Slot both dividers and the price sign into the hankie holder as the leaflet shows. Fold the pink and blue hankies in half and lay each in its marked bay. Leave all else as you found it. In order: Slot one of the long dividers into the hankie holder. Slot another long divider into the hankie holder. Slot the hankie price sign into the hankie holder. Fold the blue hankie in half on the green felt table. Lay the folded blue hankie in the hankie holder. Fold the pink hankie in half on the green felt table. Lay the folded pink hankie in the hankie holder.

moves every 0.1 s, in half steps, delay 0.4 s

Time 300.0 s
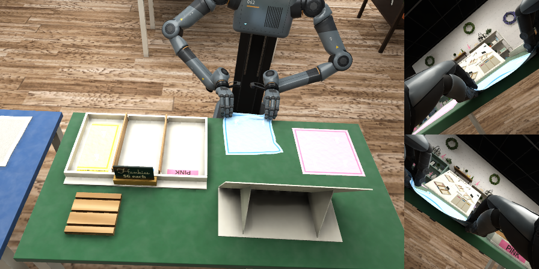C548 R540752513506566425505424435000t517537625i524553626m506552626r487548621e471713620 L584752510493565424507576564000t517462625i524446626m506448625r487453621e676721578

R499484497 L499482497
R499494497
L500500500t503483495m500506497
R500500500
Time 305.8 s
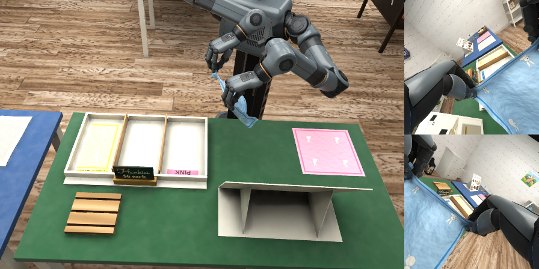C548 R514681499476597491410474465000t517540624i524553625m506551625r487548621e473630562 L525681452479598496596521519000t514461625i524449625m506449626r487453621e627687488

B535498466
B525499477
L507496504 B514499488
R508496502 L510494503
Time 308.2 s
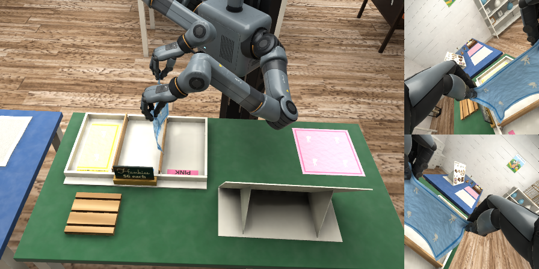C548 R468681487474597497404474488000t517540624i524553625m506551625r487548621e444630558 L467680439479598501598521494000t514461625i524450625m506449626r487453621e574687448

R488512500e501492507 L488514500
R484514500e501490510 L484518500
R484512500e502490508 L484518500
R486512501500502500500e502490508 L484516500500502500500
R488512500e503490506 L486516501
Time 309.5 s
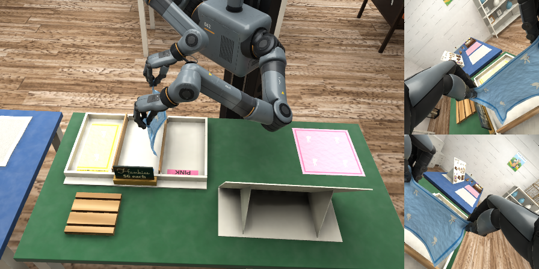C548 R462690487474597497404474489000t517540624i524553625m506551625r487548621e445625561 L460691439479598502598521494000t514461625i524450625m506449626r487453621e571691449

R442554502500500488500e465528517 L443554503499500493500
R444554501501500487500e459538521 L444552501500500491500
R447548500501500487500e460540523 L447546500498500492500
R449542501501500487500 L452540501498500492500
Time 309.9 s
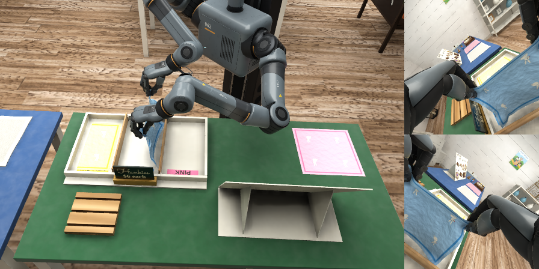C548 R458701487475597498404475489000t517540624i524553625m506551625r487548621e447624560 L456702439480598501598520494000t514461625i524450625m506449626r487453621e569696451

R453534501501500489500 L455532502498500492500
R462526502500500491500 L462526502499500493500
R478514502 L479514500
R493502501499500497500
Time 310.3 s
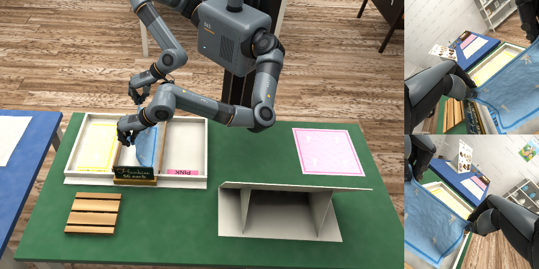C548 R445713487486599499402486489000t517540624i524553625m506551625r487548621e439632564 L443714439487599501599513493000t514461625i524450625m506448626r487453621e558697452

hold
hold
L500500500498500499500
hold
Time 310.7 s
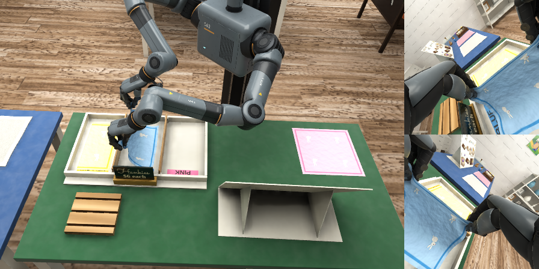C548 R438718487491600499401491489000t517540624i524553625m506551625r487548621e435636567 L436719440491600501599509493000t514461625i524450625m506448626r487453621e549696454

hold
hold
hold
R488518500501500498500 L486516501502500497500
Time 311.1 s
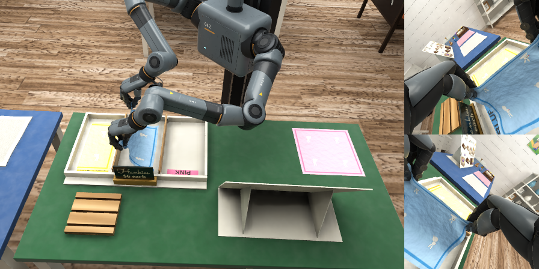C548 R439718487492600499401492489000t517540624i524553625m506551625r487548621e434636568 L437719439491600500599509493000t514461625i524450625m506448626r487453621e549696454

R472538501501500494500 L471534502501500494500
R463552500501500489500 L462548502499500490500
R468554500501500489500 L468552500499500490500
R496550500499500493500e495520493 L496548500499500493500
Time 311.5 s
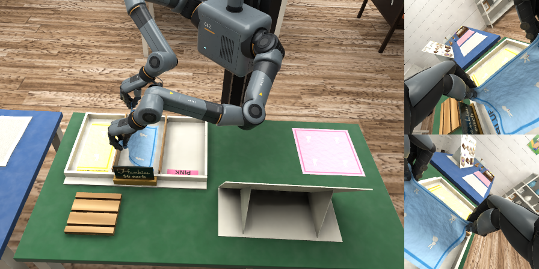C548 R439718487492600499401492489000t517540624i524553625m506551625r487548621e434636568 L437719439491600500599509493000t514461625i524450625m506448626r487453621e549696454

R528544499500500496500 L528544499498500495500
R551534499 L549534498
R558530498 L556528499499500502500
R555530501498500503500 L553528500500500504500
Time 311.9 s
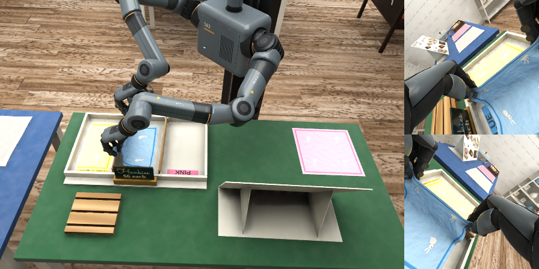C548 R432729487499600500401499489000t517540624i524553625m506551625r487548621e431641568 L430729440498600500600502493000t514461625i524450625m506448626r487453621e541696458

R547530501499500506500 L546530500502500505500
R543532501499500506500 L541530500502500505500
R539534499499500506500 L539532499501500507500
R537532500499500506500e520516463 L535530499501500507500
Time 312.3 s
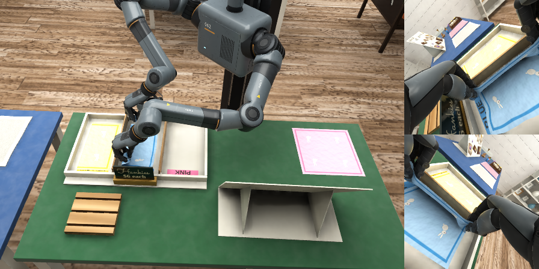C548 R443737487499600500401499489000t517540624i524553625m506551625r487548621e433645563 L440737439499600499600501493000t514461625i524450625m506448626r487453621e549701457

R531526499501500507500 L528526499501500507500
R518516501500500504500 L515514502
L506506501502500501500
hold
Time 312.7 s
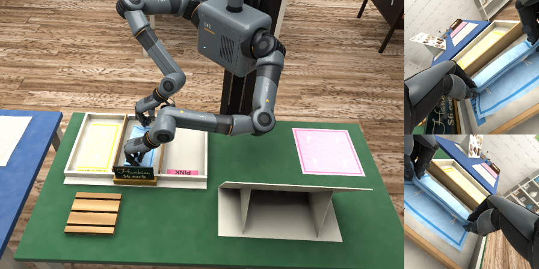C548 R451744487494600499401494489000t517540624i524553625m506551625r487548621e436649556 L449744439494600500600506493000t514461625i524450625m506448626r487453621e561706456

hold
hold
hold
hold
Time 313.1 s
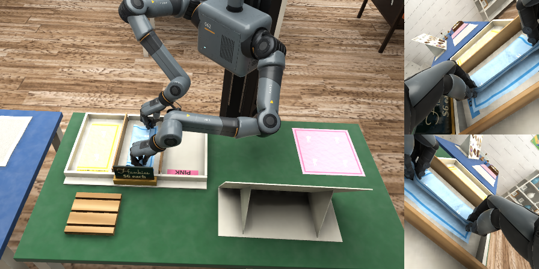C548 R455747487492600499401492489000t517540624i524553625m506551625r487548621e438651551 L452746439491600501599509493000t514461625i524450625m506448626r487453621e566709457

hold
hold
hold
hold
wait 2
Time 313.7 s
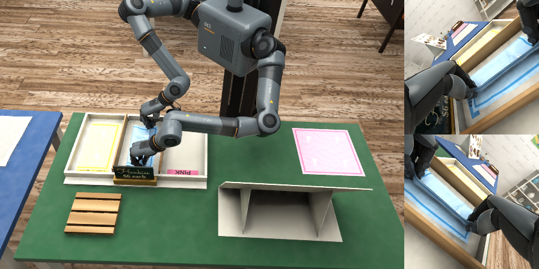C548 R455747487492600499401492489000t517540624i524553625m506551625r487548621e438651551 L452746439491600501599509493000t514461625i524450625m506448626r487453621e566709457

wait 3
R507500499500500504500 L507500499500500504500
R512502500500500509500 L516502500500500509500
R513502501499500511500 L521502500500500509500
R513502501500500509500 L516502500501500507500
R507500499499500506500 L509502500502500505500
hold
hold
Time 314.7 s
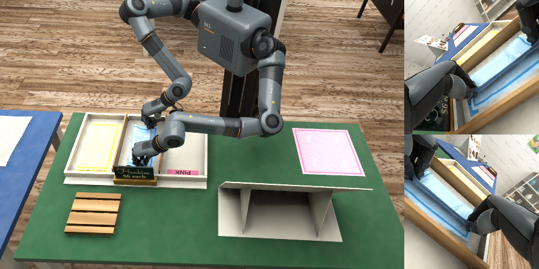C548 R456747487488599499401488489000t517540624i524553625m506551625r487548621e440652550 L453747439487599501599513493000t514461625i524450625m506448626r487453621e569710457

hold
Lr500499500
Rt501508497i500495498m500500499r500505500 Lt503490497i500502499m500502498r500495500
Rt500496499i501506500m500509500r499511501 Lt503502499i501490502m500492499r499487501
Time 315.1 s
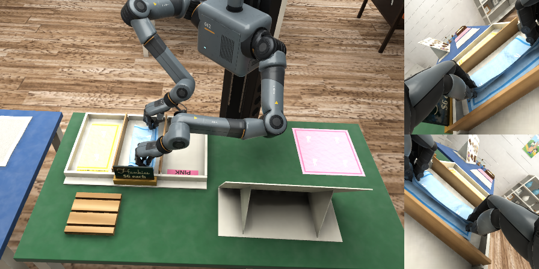C548 R457747487484599498402484489000t517540624i524553625m506551625r487548621e441652547 L455747439484599501599516494000t514461625i524450625m506448626r487453621e572711458

Rt500489499i501515501m500514500r499516501 Lt502511499i501486500m500488498r499484500
Rt500487500i501514500m500513500r499510499 Lt502513499i502484500m500487499r499490500
Rt500491500i501508499r499508499 Li501492499r499492500
Lt500504500
Lm500499500
hold
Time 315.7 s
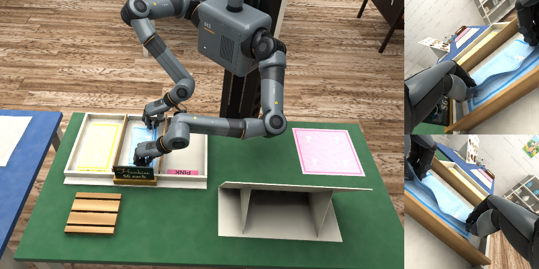C548 R457747487484599498402484489000t517539624i524555625m506556625r487555622e441652547 L455747439484599501599516494000t516461624i524444626m506444625r487444621e572711458

hold
hold
hold
R499498502501500498500 L500496500
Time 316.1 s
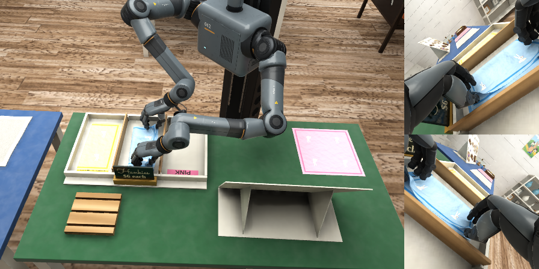C548 R457747487484599498402484489022t517528623i525566625m506566625r486566621e441652547 L455747439484599501599516494022t517473624i525434625m506434625r486434621e572711458

R497484501501500494500 L498484499498500495500
R496468500500500491500 L496468500499500490500
R495456502501500487500 L493456501499500486500
R495446502501500487500 L493446501499500486500
R493426501502500488500e487456541 L495428502500500488500
R489414503503496490500e491448545 L497414501499496490500
R478418511502488492500e482454561 L511416504499486490500
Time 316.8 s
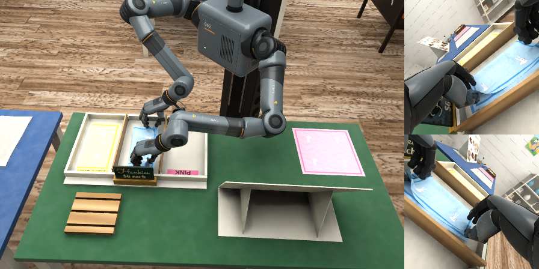C548 R457745487487599499401487489022t517528623i525566625m506566625r486566621e440650550 L455745439487599501599513494022t517473624i525434625m506434625r486433621e571709457

R465436522501482494500e475464573 L525432509499476493500
R454458529502476497500 L533458511499470497500
R452476533501472498500 L539476512500466500500
R452484533500472500500 L542486512500464500500
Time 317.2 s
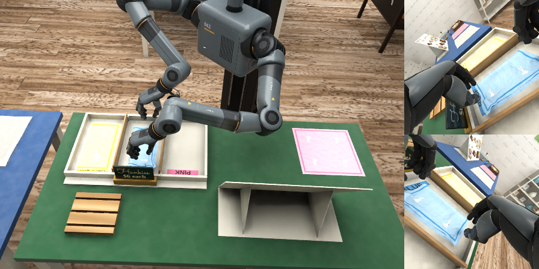C548 R455729487497600500401497488022t517528623i525566625m506566625r486566621e437641559 L454729439497600500600503494022t517473624i525434625m506434625r486433621e565701453

R452486533500472500500 L542486512500462500500e538496498
R449486534500470500500 L543486513500462500500
R450486532500470500500 L542486514500464500500
R450486532500472500500e497500579 L541484513500464500500
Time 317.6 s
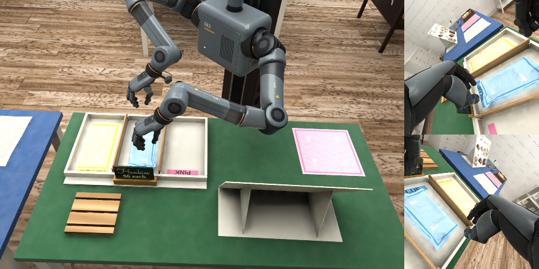C548 R446719493500600500404500471022t517528623i525566625m506566625r486566621e431636575 L461719441500600500599500516022t517473624i525434625m506434625r486433621e570699452

R452486533502472501500 L542484512500464500500
R453484531499472502500 L540486511500464500500
R456488530499474502500 L538488510501466498500
R463490525500480500500 L529488509501474498500
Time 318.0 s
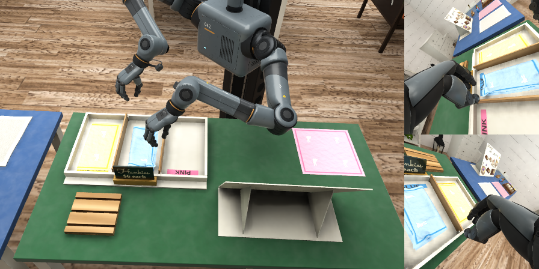C548 R437716499500600500412500453022t517528623i525566625m506566625r486566621e427637593 L469716444499600500592501539022t517473624i525434625m506434625r486433621e578698452

R475492516500486500500 L521492507500482500500
R489496508
hold
L501500498501500498500
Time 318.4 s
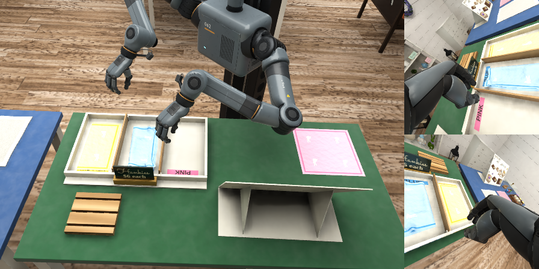C548 R426713506500600500425500434022t517528623i525566625m506566625r486566621e428639609 L478712447499600500576501565022t517473624i525434625m506434625r486433621e582698452

hold
hold
B499500500
B494500496
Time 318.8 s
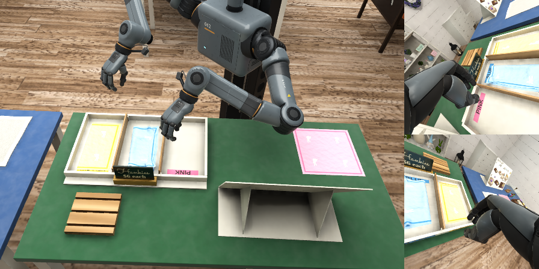C548 R423712509500600499429499430022t517528623i525566625m506566625r486566621e429639614 L481711447499600500571501570022t517473624i525434625m506434625r486433621e583698453

B484500490
B471501479
R503494506 L505494507 B459502465
B450503455
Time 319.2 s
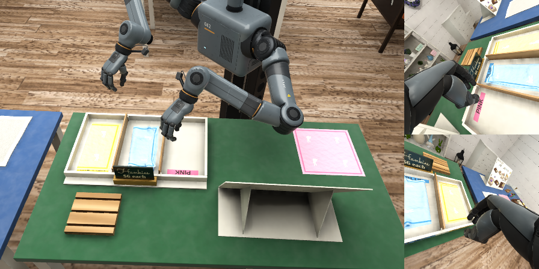C548 R423712509500600500429500430022t517528623i525566625m506566625r486566621e429639614 L481711447500600500571500571022t517473624i525434625m506434625r486433621e583698453

L500496509 B443504453
R501500503 B437505452
B434505453
B434505456
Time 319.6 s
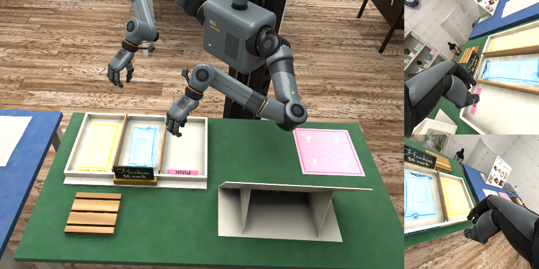C548 R429712518500600500427500431022t517528623i525566625m506566625r486566621e438639625 L486712456500600501572499569022t517473624i525434625m506434625r486433621e588698460

B436505459
B440505462
B447505469
B456504477
